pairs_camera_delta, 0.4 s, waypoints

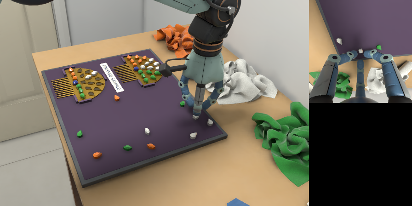R 103 6 759, -3 77 63, 20 -62 76, 19, tips 0 -18 147, 16 9 146, -15 9 146. Base. Camera 1335, 3 -77 -63

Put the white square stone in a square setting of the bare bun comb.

position x=-2 y=+18 z=+15 rotation rx=+0.1 ry=-1.5 rz=-1.3 grip=-5 thumb thumb_x=+0 thumb_y=+3 thumb_z=-1 index index_x=-2 index_y=-1 index_z=-1 middle middle_x=+3 middle_y=-1 middle_z=+0
